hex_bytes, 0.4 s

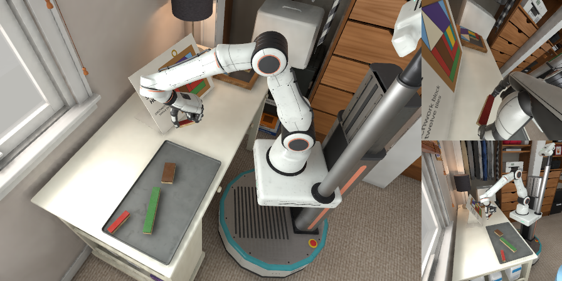R -75 894 802, 0 100 -1, 91 1 42, 57, tips 21 13 177, 22 119 178, 9 64 89, -14 61 79, -31 60 72. Base. Camera 1760, 2 79 61, 100 -3 0

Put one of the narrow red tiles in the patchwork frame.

A55BD68047FF8029F2B14800800800800800800800800800800800800800800800800800800
